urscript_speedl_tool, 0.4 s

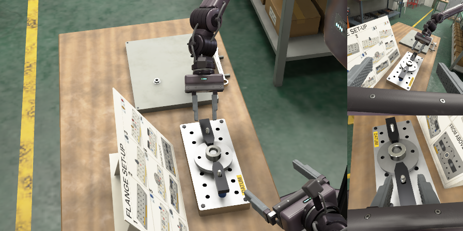R 52 1120 1101, 1 64 -77, -100 0 -1, 41. L 170 868 667, -46 28 84, 85 -13 51, 110. Base. Camera 1208, -3 71 70, 100 4 0

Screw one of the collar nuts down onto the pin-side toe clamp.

speedl(in_tool([-0.084, 0.032, -0.123, -0.88, 0.03, 0.73]), a=5) # right
rq_move(184) # right
speedl(in_tool([0.001, 0.002, 0.001, 0.00, 0.00, 0.00]), a=5) # left
rq_move(0) # left
set_base([0.000, 0.000, 0.000])
